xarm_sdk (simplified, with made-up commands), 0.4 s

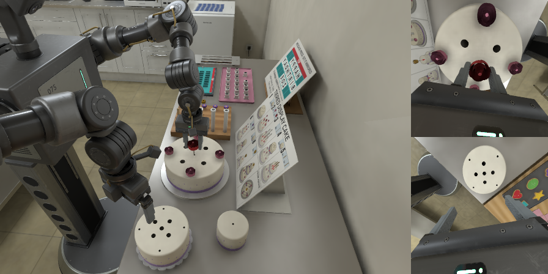R 432 -282 1044, 0 0 -100, 91 -42 0, 110. L 510 54 950, 0 0 -100, -100 0 0, 41. Base. Camera 670 -595 1579, -13 74 -66, 98 17 0
right.set_servo_cartesian([432.0, -282.0, 1044.1, -180.0, 0.0, 64.9])
right.set_gripper_position(850)
left.set_servo_cartesian([510.4, 54.5, 949.5, -180.0, 0.0, -90.0])
left.set_gripper_position(314)
base.move(0.0, 0.0, 0.0)

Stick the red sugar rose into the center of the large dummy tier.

right.set_servo_cartesian([432.2, -281.8, 1044.0, -180.0, 0.0, 64.9])
left.set_servo_cartesian([511.4, 54.6, 922.9, -179.9, 0.0, -90.0])
left.set_gripper_position(296)
base.move(0.1, 0.0, 0.0)
